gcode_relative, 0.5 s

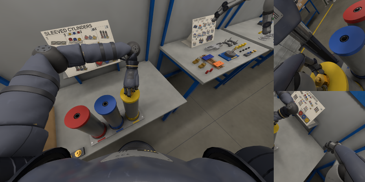R 502 -360 1368, -1 0 -100, 71 70 -1, 96, tips 15 -32 111, 21 124 112, 4 125 112, -12 126 109, -30 121 88. L 426 43 1072, -1 -1 -100, 99 -11 0, 27, tips 15 -25 124, 24 -66 125, 7 -68 126, -10 -43 57, -22 -42 51. Base. Head 0 55. Camera 123 0 1507, 57 0 -82, 0 -100 0

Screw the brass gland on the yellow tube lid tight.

T2 G91 G1 X1.4 Y-0.5 Z0.3 A0.1 B-0.1 C-53.3 S12.7
T2 M100 (thumb) -0.3 9.6 2.8
T2 M100 (index) 0.2 -3.7 1.2
T2 M100 (middle) -0.3 -4.4 0.8
T2 M100 (ring) 0.1 1.1 1.2
